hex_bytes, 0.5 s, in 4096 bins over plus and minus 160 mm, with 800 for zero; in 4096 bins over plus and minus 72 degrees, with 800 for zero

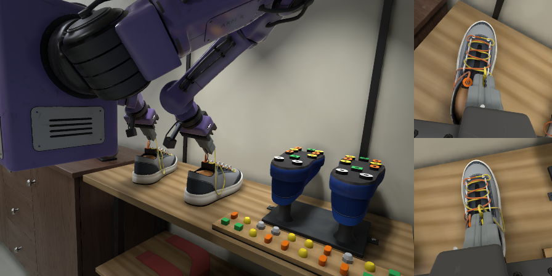R 15 160 743, 41 71 58, 81 1 -59, 4. L -190 160 899, 20 71 68, 96 0 -28, 4. Base. Camera 1124, 1 17 98, 100 -5 0

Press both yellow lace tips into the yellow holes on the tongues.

7437FA8CC800800800FFF73C8028C5800800800FEE800800800
